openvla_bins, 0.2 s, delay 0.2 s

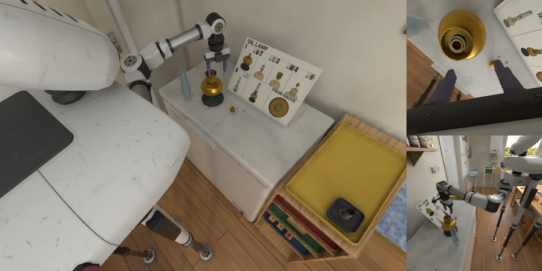R 69 -319 946, 9 57 82, 96 -26 7, 68. Base. Camera 818, -9 -57 -82

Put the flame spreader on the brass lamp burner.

148 157 137 128 128 128 94 128 128 128
